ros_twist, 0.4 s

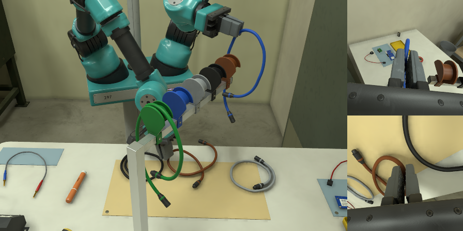R 663 -34 54, 27 17 -95, -76 -56 -32, 7. L 660 160 439, 80 59 -13, 59 -80 -1, 7. Camera 1469 -240 758, -80 23 -56, 27 96 1

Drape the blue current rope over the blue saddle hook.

right_twist: {linear: {x: 0.000, y: 0.000, z: 0.000}, angular: {x: 0.00, y: 0.00, z: 0.00}}
right_gripper: {position: 0.000}
left_twist: {linear: {x: 0.000, y: 0.000, z: 0.006}, angular: {x: -0.01, y: -0.02, z: 0.00}}
left_gripper: {position: 0.000}
